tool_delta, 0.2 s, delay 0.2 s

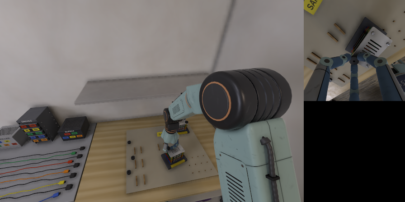R 96 616 420, 0 100 1, 44 1 -90, 18, tips 0 -17 147, 14 8 147, -16 9 147. Base. Camera 734, 0 56 83, 100 0 0

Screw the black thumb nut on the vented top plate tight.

R500500497500500486503t500498500i502501500m498501500 B500500500
